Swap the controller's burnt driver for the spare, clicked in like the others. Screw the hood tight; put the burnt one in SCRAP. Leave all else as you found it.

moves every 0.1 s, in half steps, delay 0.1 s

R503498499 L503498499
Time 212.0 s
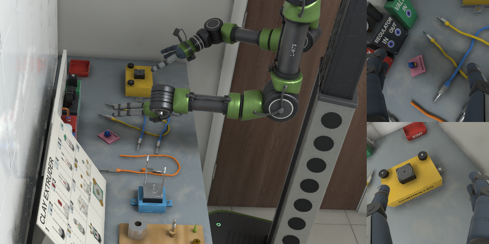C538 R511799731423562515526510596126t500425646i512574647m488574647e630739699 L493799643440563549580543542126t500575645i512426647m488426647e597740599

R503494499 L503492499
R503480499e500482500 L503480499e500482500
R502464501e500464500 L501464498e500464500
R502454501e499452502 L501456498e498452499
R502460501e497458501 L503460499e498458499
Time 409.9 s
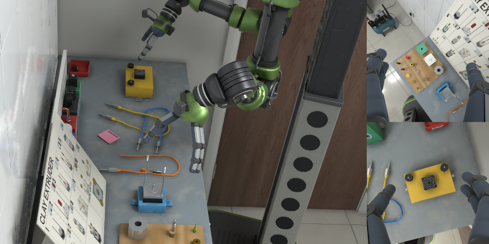C538 R495780721453588506512500599110t500436645i512562646m488563646e605733707 L518732520466583456420500561126t500575645i512426647m488426647e579734601

hold
hold
hold
hold
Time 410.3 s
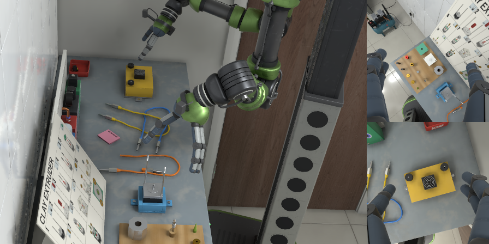C538 R496780721453588506512500599110t500436645i512562646m488563646e605733707 L518733520466583456420500561126t500575645i512426647m488426647e579734601

hold
hold
hold
hold
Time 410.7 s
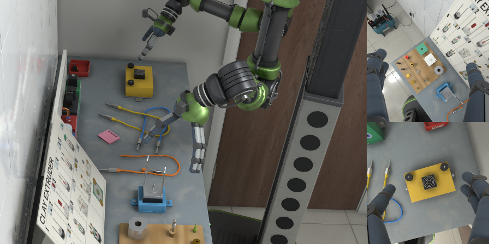C538 R496780721453588506512500599110t500436645i512562646m488563646e605733707 L518733520466583456420500561126t500575645i512426647m488426647e579734601

hold
hold
hold
hold
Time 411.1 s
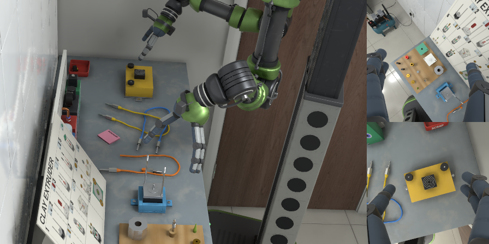C538 R496780721453588506512500599110t500436645i512562646m488563646e605733707 L518733520466583456420500561126t500575645i512426647m488426647e579734601

done
